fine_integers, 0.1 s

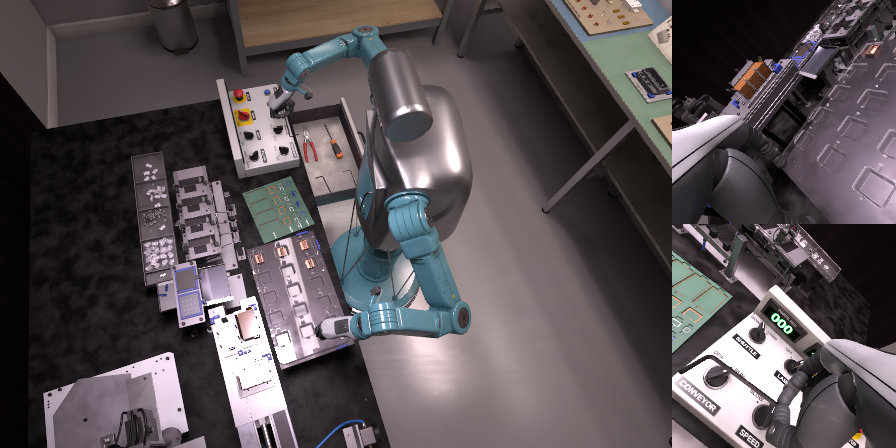R 389 -351 342, -21 -4 -98, 96 20 -21, 0, tips 18 39 106, 19 52 108, 7 45 63. L 265 465 413, 0 0 -100, -100 -1 0, 39, tips 15 -10 124, 15 -84 125, 6 -44 74. Base. Camera 351 731 1634, -8 -44 -89, -100 7 6
38893,-35092,34223,-18881,-23287,2480,0,1760,3904,10649,1919,5223,10801,660,4478,6274,26509,46490,41261,-22290,22123,-32,3905,1508,-984,12411,1480,-8398,12527,609,-4379,7411,0,0,0

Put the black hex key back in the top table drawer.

39380,-33690,34287,-18441,-23666,2533,0,1839,4607,10442,2200,4029,9709,659,4484,6272,26508,46503,41216,-22293,22126,-39,3922,1443,-928,12413,1492,-8342,12528,611,-4380,7422,0,0,1
